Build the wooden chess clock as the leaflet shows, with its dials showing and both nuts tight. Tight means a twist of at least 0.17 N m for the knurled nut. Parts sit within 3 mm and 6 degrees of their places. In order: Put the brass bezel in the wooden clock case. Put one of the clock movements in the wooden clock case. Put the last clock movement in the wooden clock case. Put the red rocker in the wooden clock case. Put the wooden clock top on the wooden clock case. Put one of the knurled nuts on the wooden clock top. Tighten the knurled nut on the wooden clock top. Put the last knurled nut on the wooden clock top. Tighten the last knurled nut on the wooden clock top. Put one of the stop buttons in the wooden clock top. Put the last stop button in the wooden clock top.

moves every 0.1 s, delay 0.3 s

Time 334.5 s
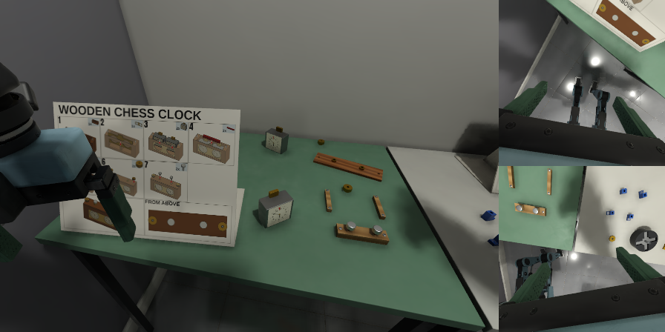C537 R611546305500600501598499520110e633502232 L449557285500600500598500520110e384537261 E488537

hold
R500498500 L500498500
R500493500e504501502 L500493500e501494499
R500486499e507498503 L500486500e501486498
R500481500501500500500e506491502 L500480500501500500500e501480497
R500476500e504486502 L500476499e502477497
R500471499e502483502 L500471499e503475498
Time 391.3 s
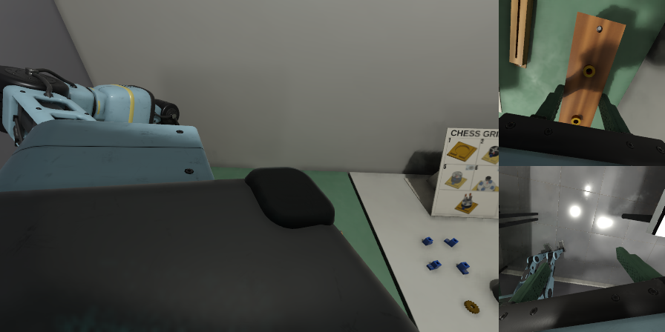C540 R612551135501600500534499406110e545511099 L435631400500600501498499600057e406540337 E570540

L500504500
hold
hold
L500500500
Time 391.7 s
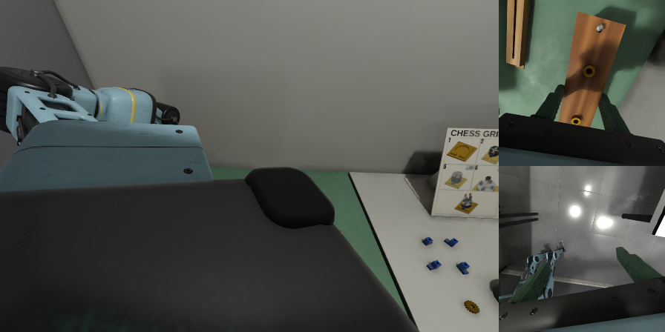C540 R612551135501600500534499406110e545511099 L435633400500600501498499600057e407541337 E570540

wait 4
L500500500500500500515
hold
hold
hold
L501496500
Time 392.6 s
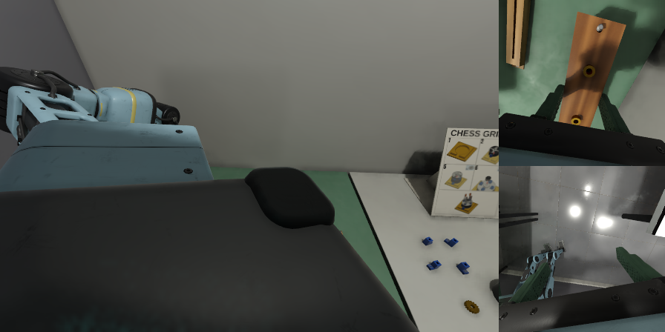C540 R612551135501600500534499406110e545511099 L435633400500600501498499600062e407541338 E570540

L502488500500502500500
L510482501500506501500
L526479503500513502500
L540481505500519502500e512498514
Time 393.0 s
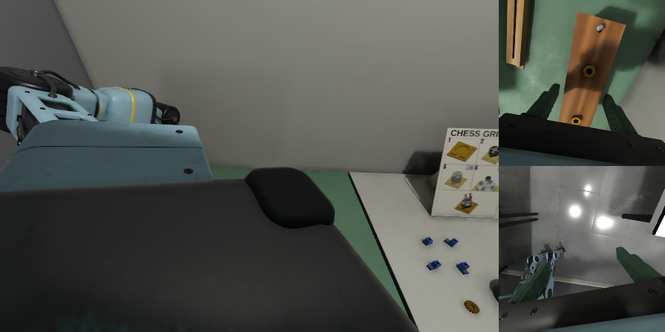C540 R612551135501600500534499406110e545511099 L435632400500600501498499600072e407540337 E570540

L547488507500521503500e516503519
L549495507500521503500e521505523
L550501506501522503500e524506524
L551505506501522502500e526508524
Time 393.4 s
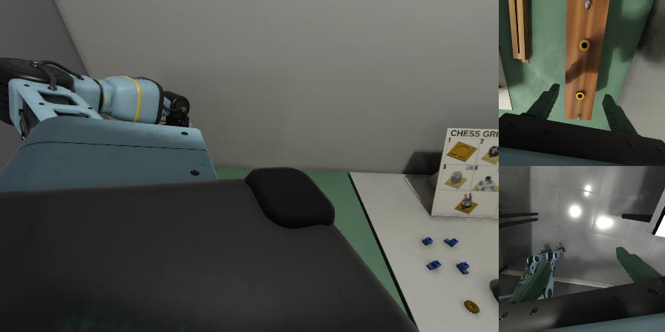C540 R612551135501600500534499406110e545511099 L445624401498600501516499599072e409538340 E570540

L551507506501522502500e529509524
L551510506502522502500e532511524
L550513506502522502500e533513522
L550512508502521502500e534514520
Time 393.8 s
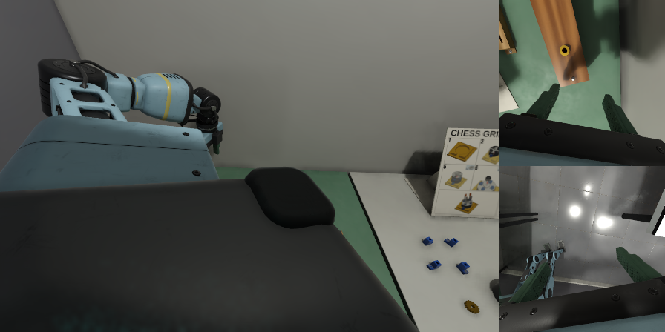C540 R612551135501600500534499406110e545511099 L467624403495600503547500588072e419541350 E570540

L549514508502521502500
L548515508502522501500
L549516508503522501500
L549516509503521501500
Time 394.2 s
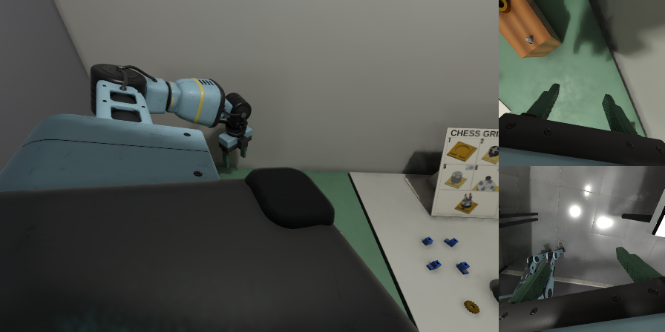C540 R612551135501600500534499406110e545511099 L489629406493599507573500568072e434546360 E570540

L549516509503522501500
L548515510503522501500
L549515512503522500500
L548514513503521500500e545513502
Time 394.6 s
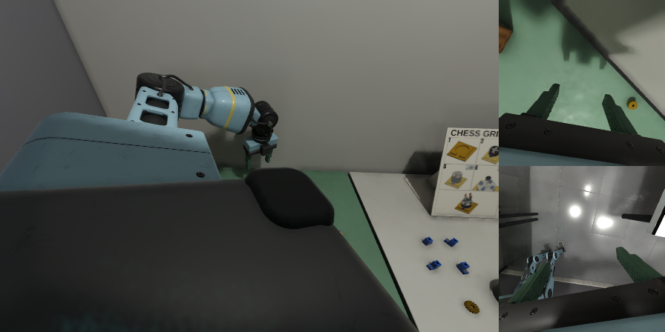C540 R612551135501600500534499406110e544511099 L510635409495599513591500541072e451552366 E570540

L546513514503520500500
L540511514502517500500
L527512511501510500500
L515508507
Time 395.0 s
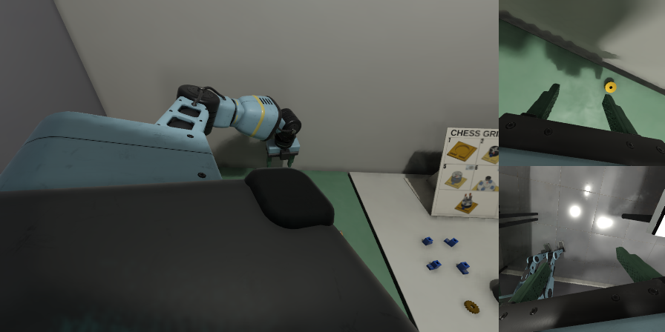C540 R612551135501600500534499406110e544511099 L531642414499598518600500509072e470559368 E570540

L506504504
hold
L499500500501500500500
hold
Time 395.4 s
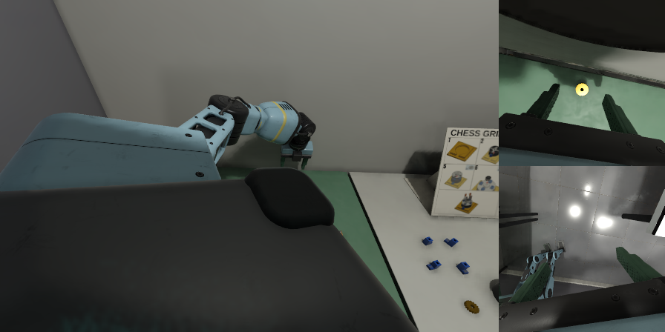C540 R612551135501600500534499406110e544511099 L544647419502598519600500492072e484564366 E570540

hold
L499512501500500500476
L498523502
L499524501
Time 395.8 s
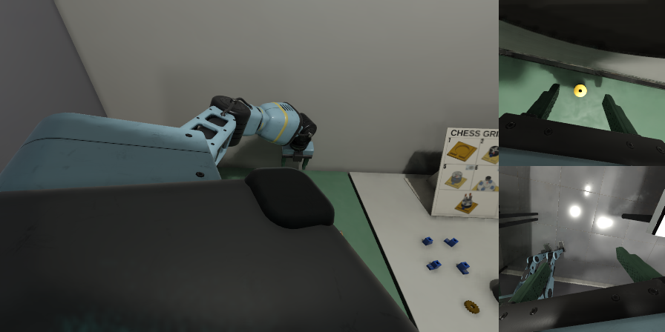C540 R612551135501600500534499406110e544511099 L544647419502598520600500492072e485564366 E570540

L500515501
L500507500
hold
hold
